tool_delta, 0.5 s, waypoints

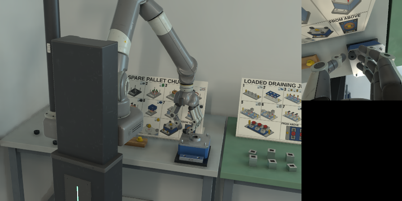R 180 718 1655, 3 100 -2, 88 -4 -46, 34, tips 0 -29 176, 30 28 178, 0 28 178, -30 27 178. Base. Camera 1575, 1 34 94, 100 -3 0

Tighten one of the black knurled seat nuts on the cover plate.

R497501500501505369501t500500500i500500500m500500500r500500500 B500500500
